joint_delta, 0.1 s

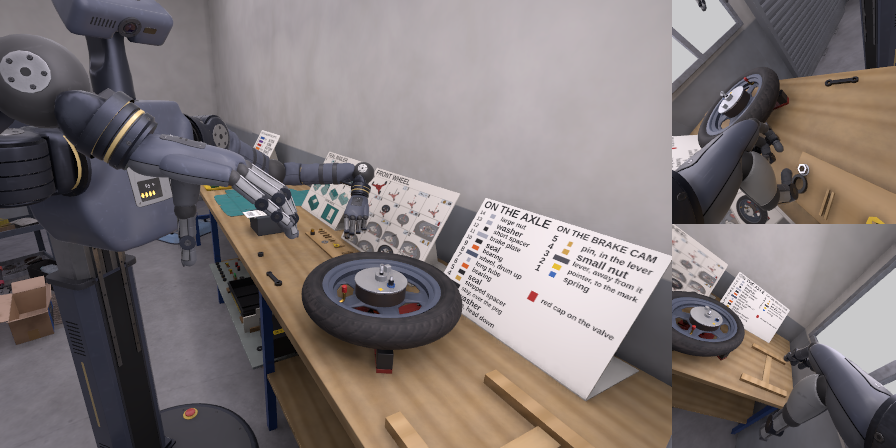R joints 85 79 -60 126 91 -60 15, 470 -241 367, 21 15 -97, 79 55 26, 96, tips 15 -11 124, 21 103 125, 4 105 126, -13 105 122, -28 103 103. L joints 5 63 4 81 101 -97 -88, 396 476 91, -4 -4 -100, -13 99 -4, 15, tips 17 -26 106, 17 -68 108, 6 -43 74, -10 -40 66, -21 -39 60. Torso joints 715. Base. Camera 694 -568 523, -29 89 -34, 95 32 2

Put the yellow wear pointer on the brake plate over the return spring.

R500500500500500500500500t500500500i500502500m501500500r500501500l500500500 L485516493410490446314499t500499500i500500500m500499500r500500500l500500500
